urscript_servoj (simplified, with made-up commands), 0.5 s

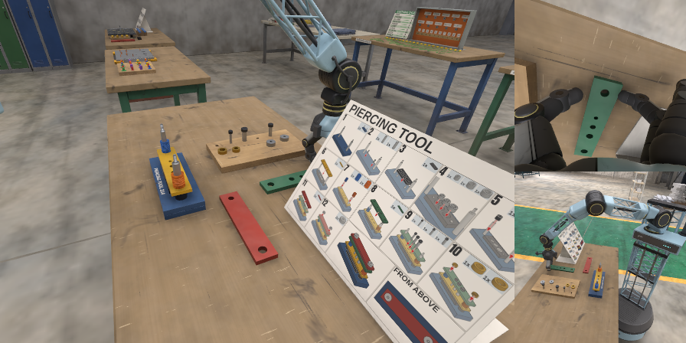R joints 34 76 -25 66 35 45 69, 614 -607 15, 0 0 -100, -72 -69 0, 59, tips 0 -41 164, 30 125 157, 0 41 167, -30 125 157. Torso joints 735. Base. Camera -144 -483 471, 84 9 -54, 12 -99 1
servoj([0.5991, 1.3297, -0.4305, 1.1574, 0.6080, 0.7768, 1.2050])
rq_move(156)
set_thumb([0.000, -0.041, 0.164])
set_index([0.030, 0.125, 0.157])
set_middle([0.000, 0.041, 0.167])
set_ring([-0.030, 0.125, 0.157])
set_torso([0.735])
set_base([0.000, 0.000, 0.0000])

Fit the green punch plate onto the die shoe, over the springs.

servoj([0.5719, 1.3389, -0.4330, 1.1365, 0.6069, 0.7882, 1.2383])
rq_move(164)
set_middle([0.000, 0.036, 0.166])
set_ring([-0.030, 0.124, 0.158])
set_base([0.000, 0.000, 0.0002])
